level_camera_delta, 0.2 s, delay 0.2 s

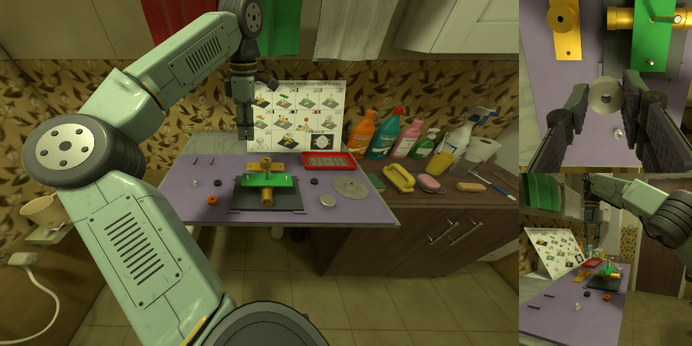R -38 233 465, 0 100 1, -1 1 -100, 30. Base. Camera 439, 0 65 76, 100 0 0

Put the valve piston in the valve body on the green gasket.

R556504439499499499486 B500500500
